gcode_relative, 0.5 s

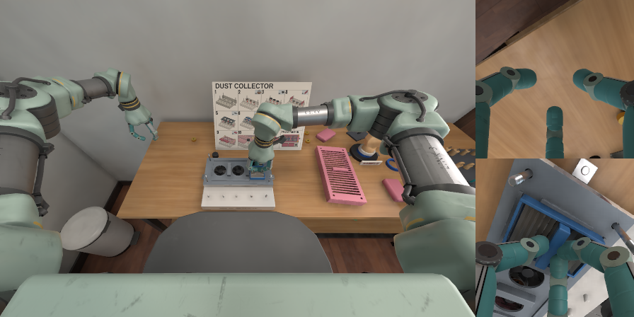R 454 -76 80, 3 3 -100, -100 1 -3, 6, tips 0 -14 144, 6 8 143, -5 8 143. L 620 397 93, 0 0 -100, 100 0 0, 42, tips 0 29 147, 25 -14 147, -25 -15 147. Base. Head 0 52. Camera 99 1 591, 62 0 -79, 0 -100 0

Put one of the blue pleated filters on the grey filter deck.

T1 G91 G1 X0.8 Y0.1 Z11.8 A0.0 B0.0 C0.0 S4.4
T1 M100 (thumb) 0.0 -22.0 11.4
T1 M100 (index) 17.8 15.8 15.5
T1 M100 (middle) -17.7 15.8 15.5
T2 G91 G1 X0.6 Y0.0 Z-0.5 A0.0 B0.0 C0.0 S41.5
